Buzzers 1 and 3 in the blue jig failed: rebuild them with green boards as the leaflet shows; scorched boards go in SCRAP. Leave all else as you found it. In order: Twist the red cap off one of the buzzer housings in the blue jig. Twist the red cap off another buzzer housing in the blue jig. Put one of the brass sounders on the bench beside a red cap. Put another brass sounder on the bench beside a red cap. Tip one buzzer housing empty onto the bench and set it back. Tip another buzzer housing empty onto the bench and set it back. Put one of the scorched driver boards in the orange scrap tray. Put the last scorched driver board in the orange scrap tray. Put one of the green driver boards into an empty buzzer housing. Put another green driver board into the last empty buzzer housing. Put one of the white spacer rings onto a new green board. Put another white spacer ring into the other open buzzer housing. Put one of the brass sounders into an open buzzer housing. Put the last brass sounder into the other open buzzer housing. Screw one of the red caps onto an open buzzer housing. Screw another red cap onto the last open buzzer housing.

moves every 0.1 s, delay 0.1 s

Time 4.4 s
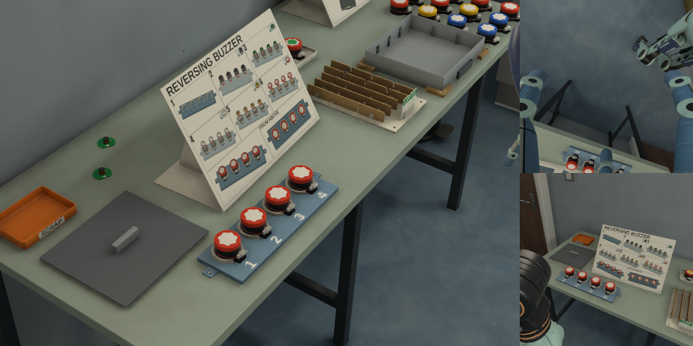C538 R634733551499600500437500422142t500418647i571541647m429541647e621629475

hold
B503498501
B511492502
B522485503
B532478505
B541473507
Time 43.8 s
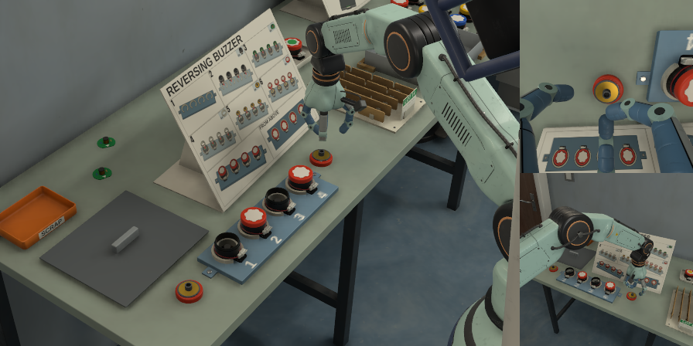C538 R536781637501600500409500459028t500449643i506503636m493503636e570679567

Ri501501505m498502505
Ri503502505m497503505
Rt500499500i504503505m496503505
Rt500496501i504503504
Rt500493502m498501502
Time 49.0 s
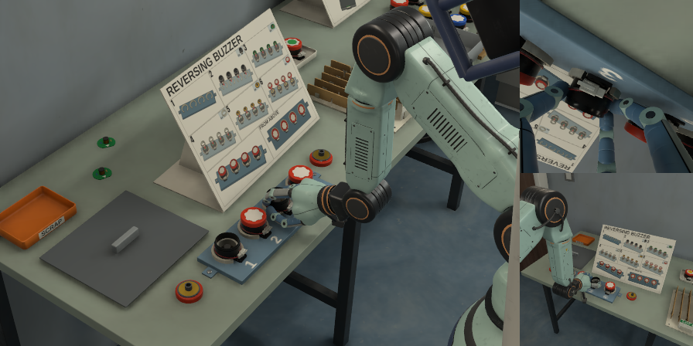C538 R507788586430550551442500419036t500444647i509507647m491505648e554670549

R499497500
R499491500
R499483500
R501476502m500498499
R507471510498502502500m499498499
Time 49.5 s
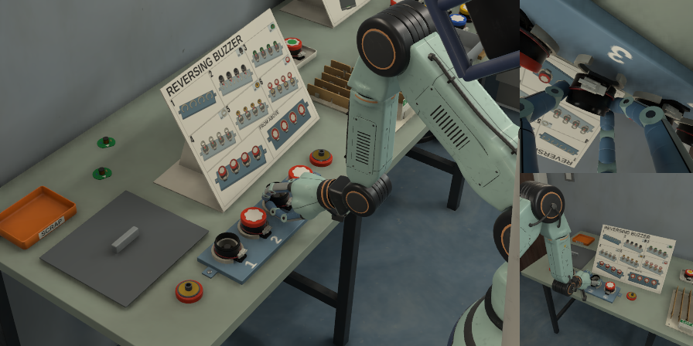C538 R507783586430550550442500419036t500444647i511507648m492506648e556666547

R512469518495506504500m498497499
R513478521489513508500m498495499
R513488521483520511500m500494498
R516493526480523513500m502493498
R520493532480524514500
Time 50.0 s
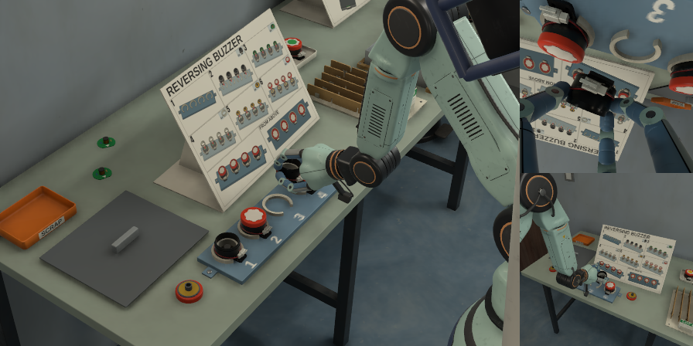C538 R514772597435552556426476437037t500444647i510507648m491506647e565655544

R522493535480524514500
R522493535480525514500
R522494534480524513500
R523494534481523514500
R526496535486523518500
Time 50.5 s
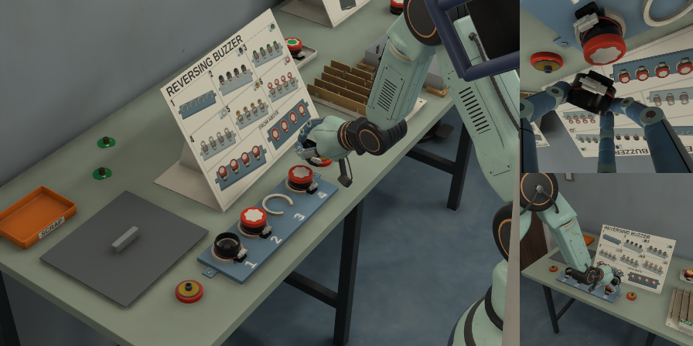C538 R526768616447559562421440490036t500444647i510507648m492506648e573651546

R529499534492522523500
R531502534495522526500
R532504533496522526500
R531504532497521526500
R530504531497521526500
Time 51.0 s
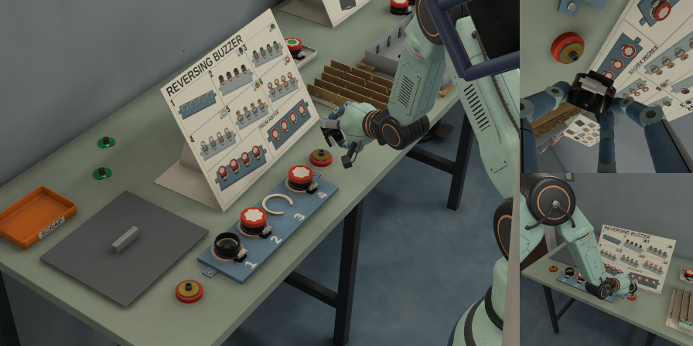C538 R542769635452546574459413527036t500444647i510507648m492506648e579657556

R529504530497520524500
R526503527498517521500
R520502521498514517500
R516503516497512516500
R512508510490513523500
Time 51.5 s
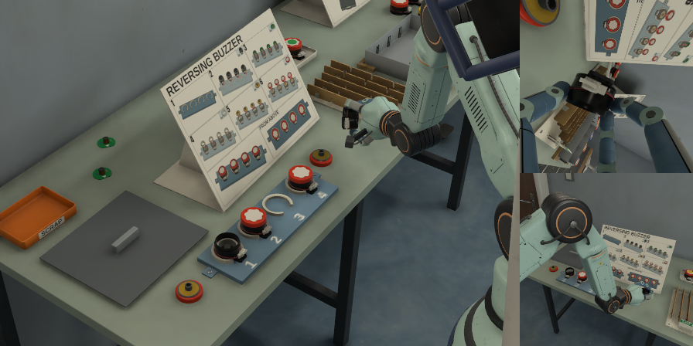C538 R556770649462533586506408538036t500444647i510507648m492506648e583666565

R510514506482515532500
R509517503480517538500
R509519501483517541500
R507523499488515542500
R506526498492514544500
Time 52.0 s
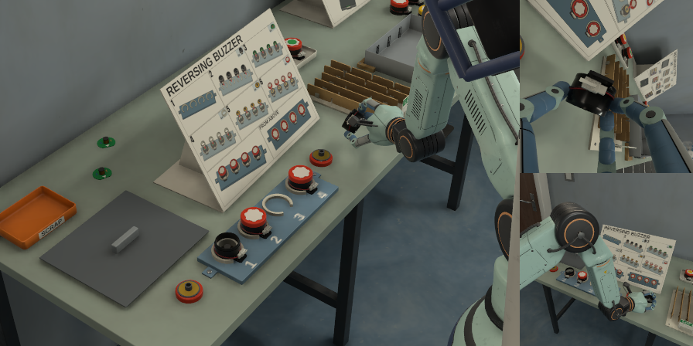C538 R561778652464534587570448549036t500444647i510507648m492506648e585672569

R504525498500510539500
R502521498508506532500
R501513498513503522500
R501504498516501512500
R500499499511500504500
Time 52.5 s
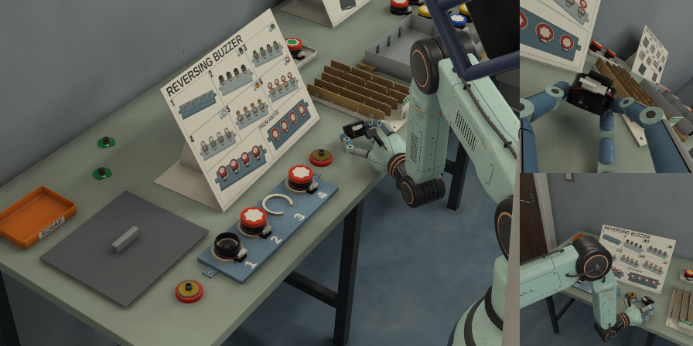C538 R563788651462505593592494538036t500444647i510507648m492506648e584696579

hold
hold
R500501500501500500500
hold
hold
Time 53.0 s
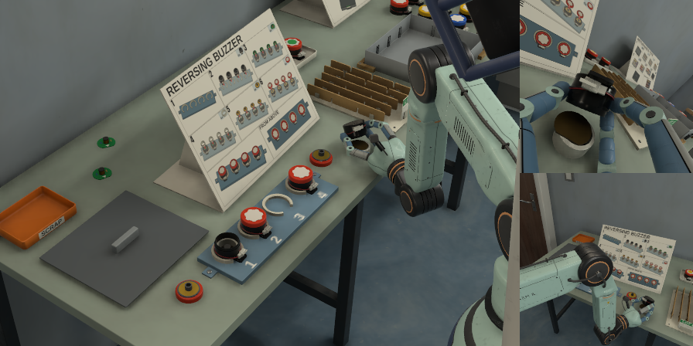C538 R563787651462498593592493538036t500444647i510507648m492506648e584702580

R499491501502499487500
R498481501504498473500
R497477500505498469500
R496478500505498469500
R495481500506496468500
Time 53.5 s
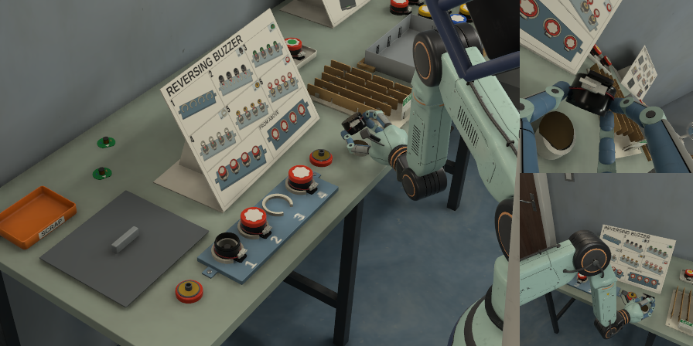C538 R562780651461507592582458538036t500444647i510507648m492506648e584691578

R495486499507495469500
R495487499507495469500
R493487499507494469500
R491487497507494469500
R489488495508494470500
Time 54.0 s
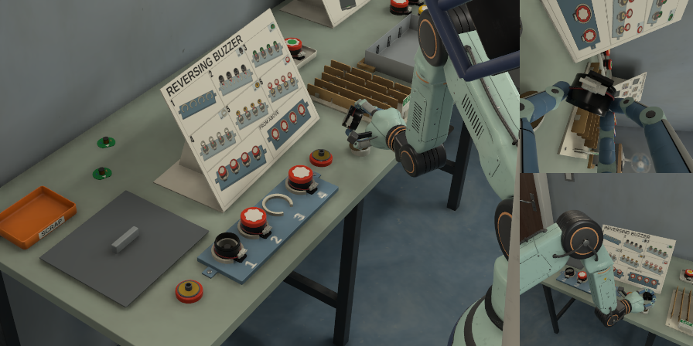C538 R559772650460519590540415535036t500444647i510507648m492506648e584677572

R489491492508492471500
R487494489508490471500
R482496481508487472500
R476498474507484474500
R473498470507483474500
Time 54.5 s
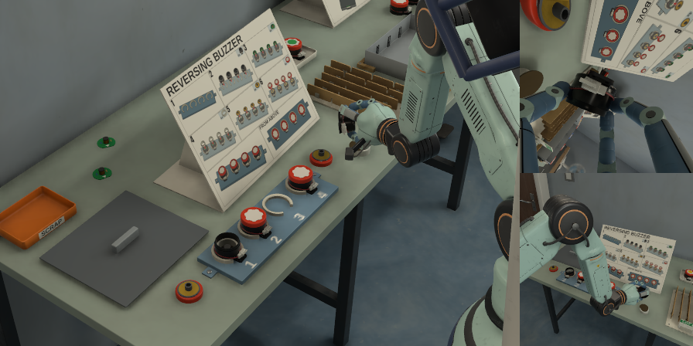C538 R549769641454528584478405521036t500444647i510507648m492506648e580667564

R472499469507482474500
R472499470507482474500
R472499470508482474500
R473499470508483475500
R473500469507482475500
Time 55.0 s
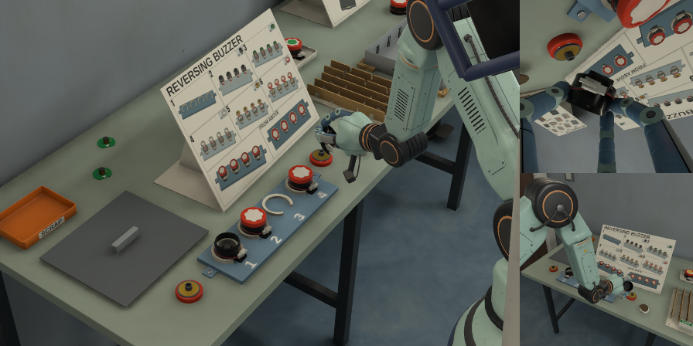C538 R535769626446540574436423496036t500444647i510507648m492506648e576660557

R473502467507480476500
R473503465507479477500
R473504464507478478500
R474505464507477479500
R474505464507477479500
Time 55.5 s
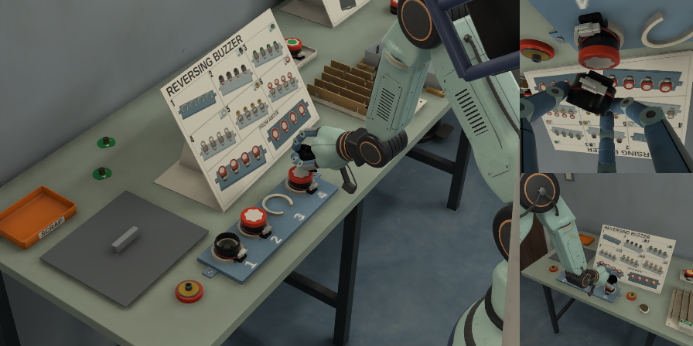C538 R520770606442556559419460458036t500444647i510507648m492506648e570653546

R475505465506477479500
R479506470506477479500
R483508476506479481500
R487515483504487488500
R491523487
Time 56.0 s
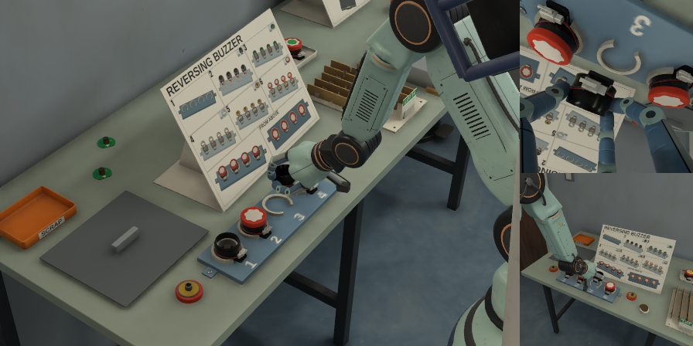C538 R509775590444571544434495425036t500444647i510507648m492506648e566649538

R495523493
R498518498
R500510500
hold
hold
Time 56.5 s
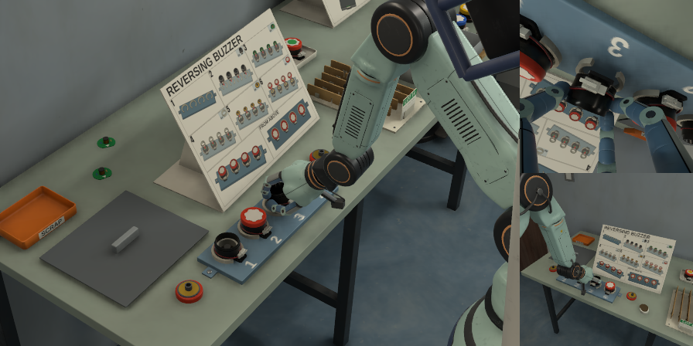C538 R507784587445572543435496424036t500444647i510507648m492506648e560656541

hold
R499501500
R498503500500498500500
R498504500
R497503501500499501500
R496502502
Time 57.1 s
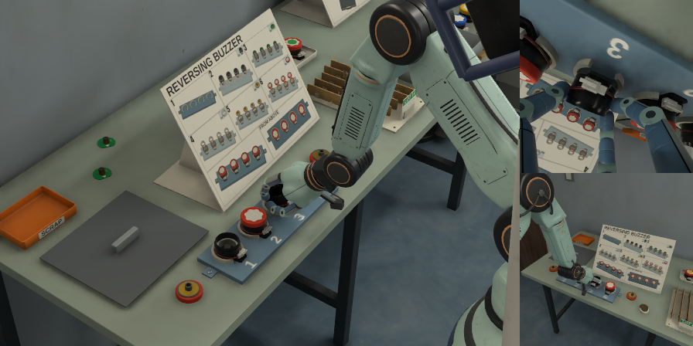C538 R507785587444572542437496423036t500444647i510507648m492506648e559657541

R496501503500500501500
R497501502501500502500
R499502500504500505500
R501504499505500507500
R501506498505500508500
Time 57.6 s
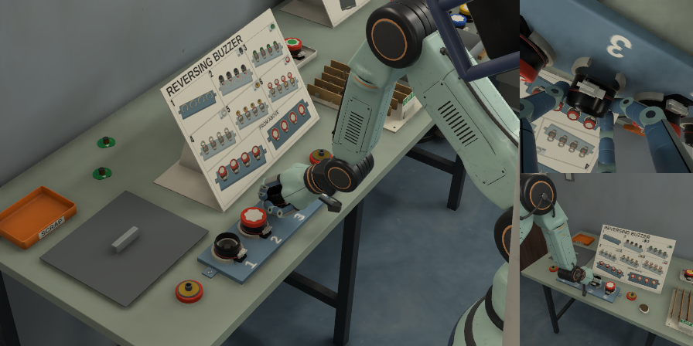C538 R506786588440567544437495422036t500444647i510507648m492505648e558659543

R501506498505500508500
R502505498505500507500
R501504498504499506500
R500503499
R500502500501500501500
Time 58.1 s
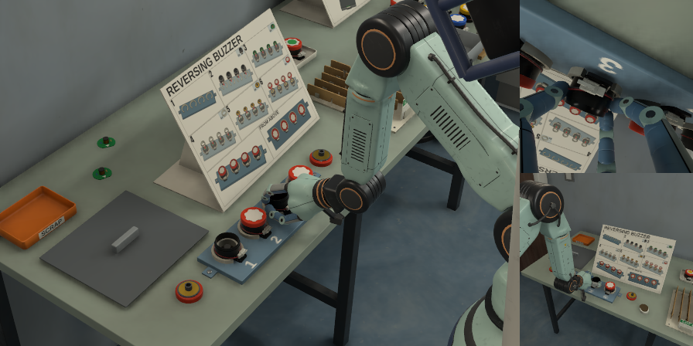C538 R507788587433556549438494422036t500443647i510506648m492505648e555666547

hold
hold
Rt500500501i503501500m498501500
Rt500493499
R499501500t500491499m497501500
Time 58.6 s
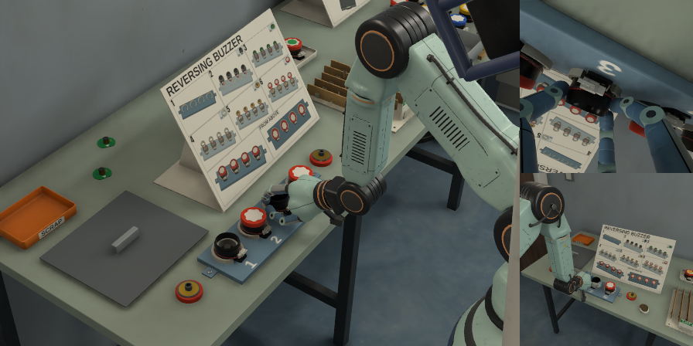C538 R507788587433555550438495422038t500442647i511507647m491505647e555666547

Rt500491499i503501500m497501500
Rt500497500
Rt500502501i503500500
Ri504500500
Rt500503500
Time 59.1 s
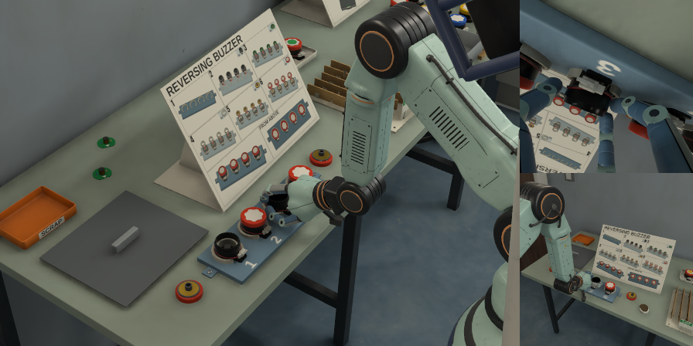C538 R507788587433555550438495422045t500435647i512507646m488507647e555667547

Ri503499501
Rt500501500i501498501
Ri499497500
Ri499496500
R500498501i499496500
R500486500
R498473497i500500501
R491469487501499500500i501502501
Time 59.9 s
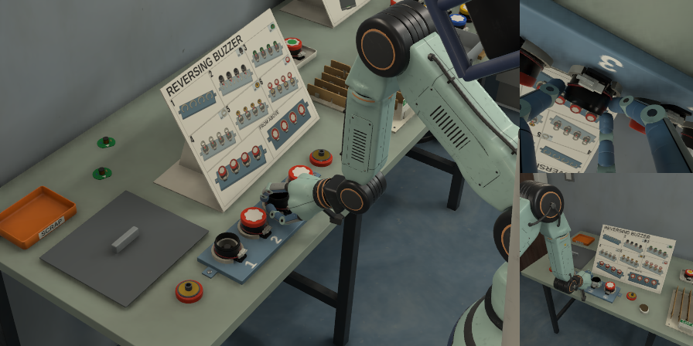C538 R507786587433555550438495422043t500437647i511504646m488507647e556664546

R483472476i501503500
R477483467502499500500m499501500
R472494460503499501500
R471501458503498501500m499501499
R471501459502498501500
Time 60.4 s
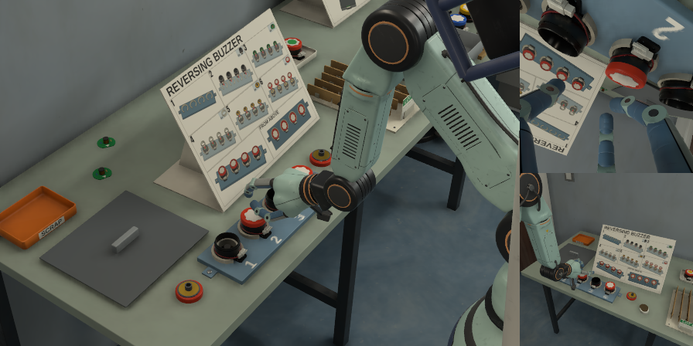C538 R497774573432553550439497421044t500437647i512506646m488507647e554655532

R472500460502498501500
R475501464502498500500
R480505471502499500500
R484510478
R491514487501499501500
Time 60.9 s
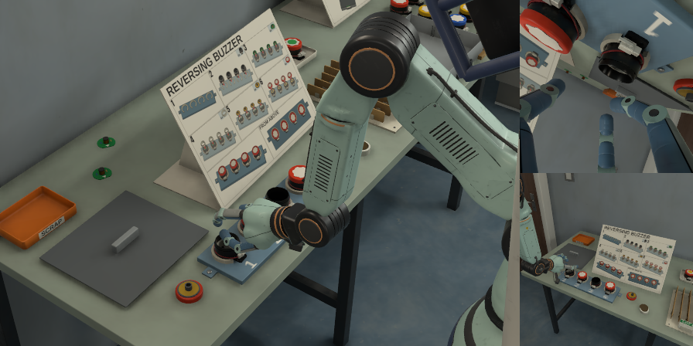C538 R483775552430551551441500419045t500438647i512507646m487508646e544657519

R497515495
R499509500
R500503500
hold
hold
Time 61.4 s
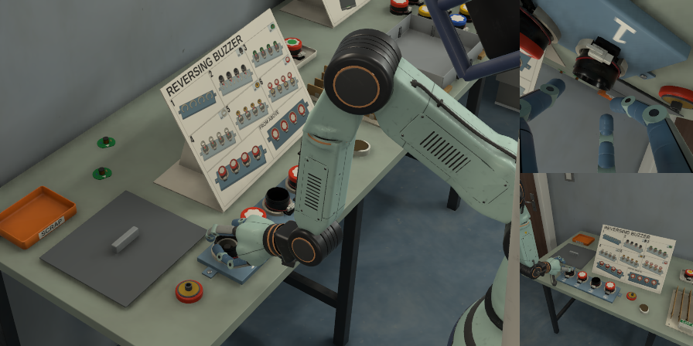C538 R481781549429550550442500419045t500437647i512507647m487508646e539663517

R501510502
R501520503
R501520502
R501513501
R501506501
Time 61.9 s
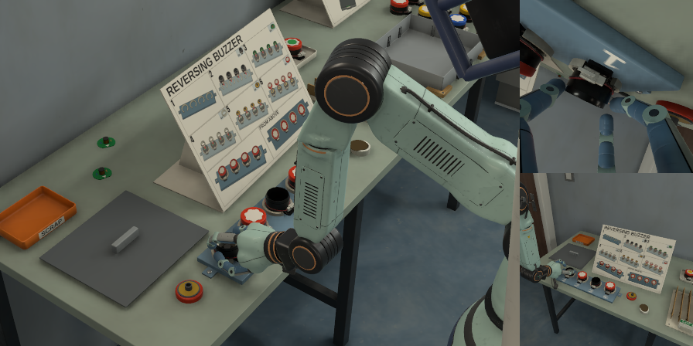C538 R481787550429550550442500419045t500437647i512507646m487508646e535670519

hold
hold
Rt500510500m502498500
hold
Rt500510500i498498500m503498500
Rt500511500m503499500
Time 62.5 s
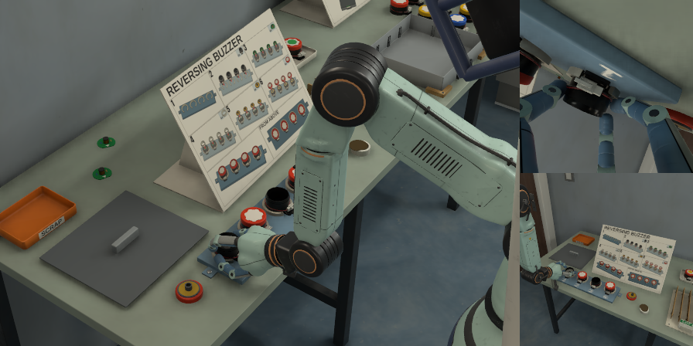C538 R482788550429550550442500419041t500441647i511507646m488507646e535670520

R500501499t500511500i499497500m503499500
Ri499496500m503499500
R499501499499500499500i500495500m502498500
Ri500494500m502498500
Ri499494500m502497500
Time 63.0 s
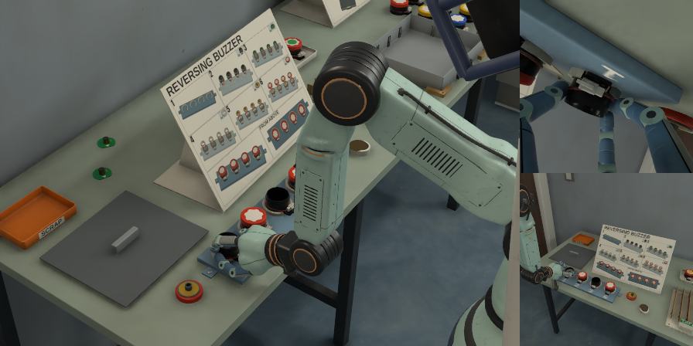C538 R482788550430551550442500419037t500443647i510507647m491506647e535670520

Ri499494499
Rm503496499
Rm504495498
R499500499
R499497499
R499492499
R499484499
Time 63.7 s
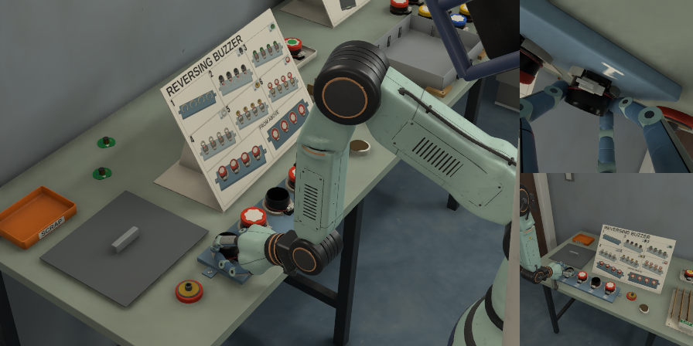C538 R482788550430551550442500419036t500443647i510506648m493504648e536669519

R499478498
R494471492497501501500m498500500
R489468485493503503500m496500500
R487474482484505506500m496499500
R486485481475507508500m496497500
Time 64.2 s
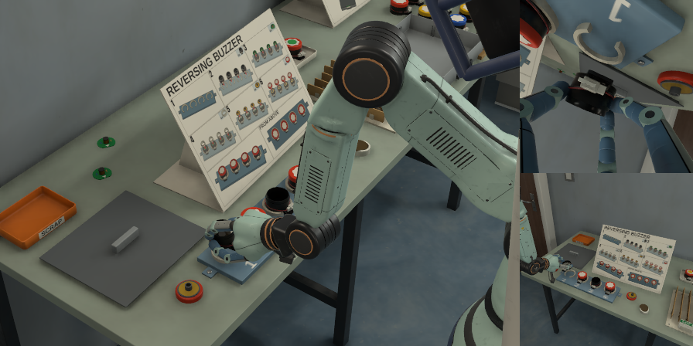C538 R479775547430552549440495420036t500444647i510507648m492506648e543657514

R482490478471509509500i499493498m498495499
R479491473471509509500m501494498
R478492471470508509500
R480494472471508510500
R481497473471506512500
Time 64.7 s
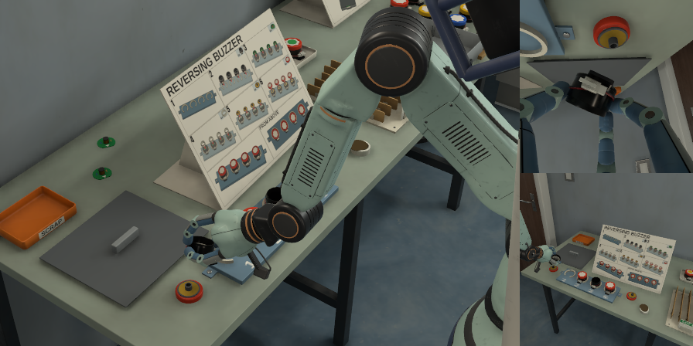C538 R469769533427561531434448446037t500444647i510507648m490505648e548650510

R481500472471504514500
R482502472473503515500
R482503472472503516500
R482505473473503516500
R483505474474503516500
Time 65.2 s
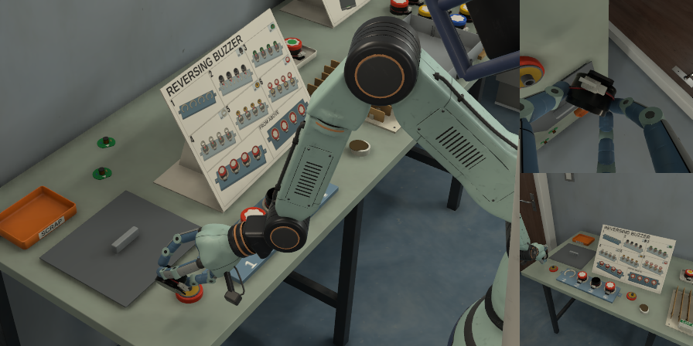C538 R458768517414551508449415489037t500444647i510507648m491505647e543655510

R486505477478502514500
R490505484480503511500
R495509495472509503500
R498514505462513497500
R501517509457515497500
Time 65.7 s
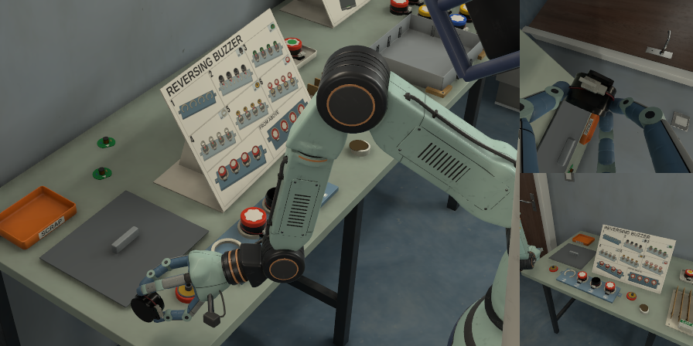C538 R451772507406535498468416543037t500444647i510507648m491505647e534666510

R503520509456516499500
R503523507456515503500
R504526506457514508500
R504525504463510514500
R502521502472506519500
